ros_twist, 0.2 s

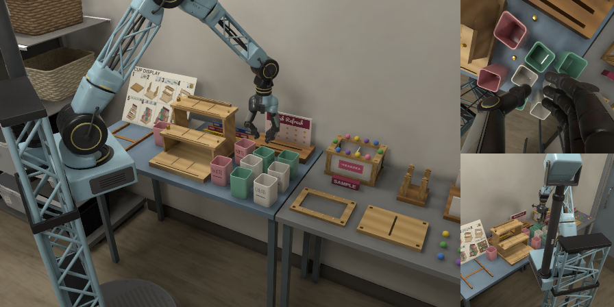R 715 -59 214, -2 1 -100, 78 -62 -2, 21, tips 0 -23 176, 30 22 178, 0 21 178, -30 21 178. Base. Camera -137 -1249 1020, 43 74 -52, 85 -52 -3

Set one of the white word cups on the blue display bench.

twist: {linear: {x: -0.077, y: -0.053, z: -0.033}, angular: {x: -0.02, y: -0.04, z: -0.72}}
gripper: {position: 0.021}
thumb: {thumb_x: 0.000, thumb_y: 0.000, thumb_z: 0.000}
index: {index_x: 0.000, index_y: 0.000, index_z: 0.000}
middle: {middle_x: 0.000, middle_y: 0.000, middle_z: 0.000}
ring: {ring_x: 0.000, ring_y: 0.000, ring_z: 0.000}
cmd_vel: {linear: {x: 0.000, y: 0.000}, angular: {z: 0.00}}
